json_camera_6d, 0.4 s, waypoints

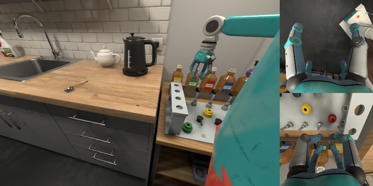R 299 -89 518, 0 83 55, -52 -47 71, 28, tips 0 -20 123, 20 0 123, 0 21 123, -20 0 123. L -530 118 45, 0 84 54, 68 -40 61, 126, tips 0 73 123, 73 0 123, 0 -73 123, -73 0 123. Base. Head -47 33. Camera 415, 0 -84 -54
{"right": {"position": [0.299, -0.089, 0.518], "rotation": [-0.852, 0.290, -0.436, -0.523, -0.469, 0.712], "gripper": 0.028, "thumb": [0.000, -0.020, 0.123], "index": [0.020, 0.000, 0.123], "middle": [0.000, 0.021, 0.123], "ring": [-0.020, 0.000, 0.123]}, "left": {"position": [-0.530, 0.118, 0.045], "rotation": [-0.732, -0.369, 0.573, 0.681, -0.398, 0.614], "gripper": 0.126, "thumb": [0.000, 0.073, 0.123], "index": [0.073, 0.000, 0.123], "middle": [0.000, -0.073, 0.123], "ring": [-0.073, 0.000, 0.123]}, "base": [0.000, 0.000, 0.000], "head": [-0.821, 0.575]}

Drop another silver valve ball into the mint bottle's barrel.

{"right": {"position": [0.336, 0.058, 0.449], "rotation": [-0.853, 0.278, -0.442, -0.522, -0.465, 0.715], "gripper": 0.028, "thumb": [0.000, -0.021, 0.124], "index": [0.020, 0.000, 0.123], "middle": [0.000, 0.021, 0.123], "ring": [-0.021, 0.000, 0.123]}, "left": {"position": [-0.531, 0.118, 0.046], "rotation": [-0.732, -0.370, 0.572, 0.681, -0.398, 0.614], "gripper": 0.126, "thumb": [0.000, 0.073, 0.123], "index": [0.073, 0.000, 0.123], "middle": [0.000, -0.073, 0.123], "ring": [-0.073, 0.000, 0.123]}, "base": [0.000, 0.000, 0.000], "head": [-0.821, 0.575]}
